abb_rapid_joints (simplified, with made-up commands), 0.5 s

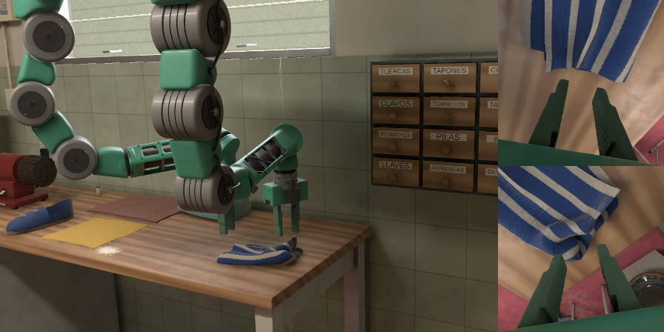R joints -11 -12 14 97 136 124 79, 384 -163 79, 0 0 -100, 93 -38 0, 40. L joints -33 -20 38 77 142 115 98, 344 13 66, 0 0 -100, -97 -23 0, 32. Torso joints 509. Base. Camera -844 -1056 579, 76 62 -20, 63 -78 -5
T_ROB_R: MoveAbsJ [-10.9,-11.5,14.5,96.9,136.5,124.3,79.5], v10, fine, tool0;
T_ROB_R: g_MoveTo 39.8;
T_ROB_L: MoveAbsJ [-32.9,-19.8,37.6,76.6,141.7,115.3,98.0], v10, fine, tool0;
T_ROB_L: g_MoveTo 31.8;
Set_torso [509.3];
Set_base [0.0,0.0,0.0];

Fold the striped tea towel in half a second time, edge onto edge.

T_ROB_R: MoveAbsJ [-11.6,-5.2,12.5,92.1,137.1,123.5,102.3], v60, fine, tool0;
T_ROB_L: MoveAbsJ [-30.8,-15.9,36.2,73.0,142.4,114.0,97.6], v50, fine, tool0;
Set_base [-0.1,0.0,0.0];
